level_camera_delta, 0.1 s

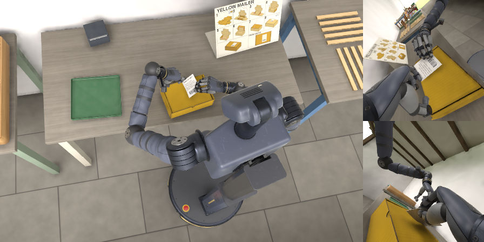R 172 1403 694, -87 50 1, -50 -87 0, 0, tips 15 40 124, 20 51 125, 4 52 124, -13 51 120, -27 49 109. L 47 1400 720, 0 100 0, -93 0 -36, 28, tips 16 -17 106, 16 -77 108, 6 -43 74, -10 -40 66, -22 -39 59. Base. Camera 1534, 6 94 35, 100 -6 0

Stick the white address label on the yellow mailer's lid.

R504516489500500500500t501509497i500491496m500498499r500500500l500500500 L500500500500500500499t500500500i500500500m500500500r500500500l500500500 B500500500
